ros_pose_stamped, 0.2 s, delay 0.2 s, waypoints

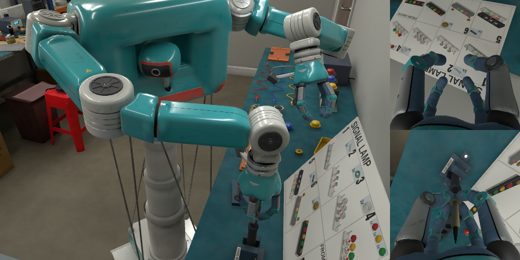R 521 -9 967, -1 0 -100, 83 56 0, 11, tips 0 -12 123, 13 0 123, 0 13 123, -12 0 122. L 437 234 1099, 47 -6 -88, -88 -15 -46, 40, tips 0 27 123, 26 0 123, 0 -26 123, -26 0 123. Base. Camera 871 -360 1489, -73 42 -54, 51 86 -1
right_pose: {position: {x: 0.5215, y: -0.0094, z: 0.9672}, orientation: {x: -0.470, y: -0.883, z: 0.001, w: 0.003}}
right_gripper: {position: 0.0112}
right_thumb: {thumb_x: 0.0000, thumb_y: -0.0120, thumb_z: 0.1234}
right_index: {index_x: 0.0126, index_y: 0.0000, index_z: 0.1229}
right_middle: {middle_x: 0.0000, middle_y: 0.0126, middle_z: 0.1225}
right_ring: {ring_x: -0.0121, ring_y: 0.0000, ring_z: 0.1223}
left_pose: {position: {x: 0.4372, y: 0.2336, z: 1.0991}, orientation: {x: -0.731, y: 0.637, z: -0.203, w: 0.137}}
left_gripper: {position: 0.0397}
left_thumb: {thumb_x: 0.0000, thumb_y: 0.0268, thumb_z: 0.1234}
left_index: {index_x: 0.0264, index_y: 0.0000, index_z: 0.1228}
left_middle: {middle_x: 0.0000, middle_y: -0.0264, middle_z: 0.1228}
left_ring: {ring_x: -0.0264, ring_y: 0.0000, ring_z: 0.1228}
base: {forward: 0.0000, left: 0.0000, turn_left: 0.000}

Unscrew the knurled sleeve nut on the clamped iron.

right_pose: {position: {x: 0.5220, y: -0.0086, z: 0.9673}, orientation: {x: -0.508, y: -0.861, z: 0.001, w: 0.004}}
right_gripper: {position: 0.0128}
right_thumb: {thumb_x: 0.0000, thumb_y: -0.0137, thumb_z: 0.1235}
right_index: {index_x: 0.0143, index_y: 0.0000, index_z: 0.1230}
right_middle: {middle_x: 0.0000, middle_y: 0.0143, middle_z: 0.1226}
right_ring: {ring_x: -0.0139, ring_y: 0.0000, ring_z: 0.1224}
left_pose: {position: {x: 0.4378, y: 0.2332, z: 1.0992}, orientation: {x: -0.730, y: 0.638, z: -0.208, w: 0.132}}
left_gripper: {position: 0.0400}
left_thumb: {thumb_x: 0.0000, thumb_y: 0.0271, thumb_z: 0.1234}
left_index: {index_x: 0.0267, index_y: 0.0000, index_z: 0.1230}
left_middle: {middle_x: 0.0000, middle_y: -0.0267, middle_z: 0.1230}
left_ring: {ring_x: -0.0267, ring_y: 0.0000, ring_z: 0.1230}
base: {forward: -0.0001, left: 0.0000, turn_left: 0.000}
